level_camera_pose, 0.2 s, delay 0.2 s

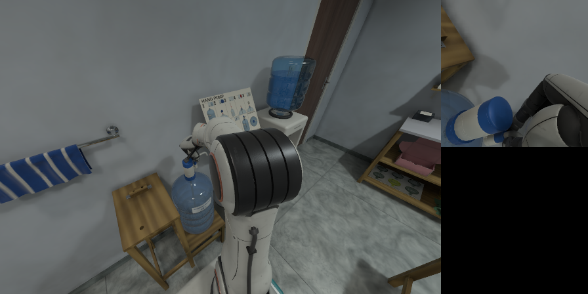R -147 556 637, 14 95 26, -78 -6 62, 0, tips 20 53 177, 23 80 179, 9 63 92, -14 60 82, -31 58 74. Base. Camera 698, 0 60 80, 100 0 0
R463639409514595526422494562000t500500500i500500500m500500500r500500500l500500500 B500500500

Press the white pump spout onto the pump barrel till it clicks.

R464629408513596526422494562000t500498500i500501500r500499500l501500501
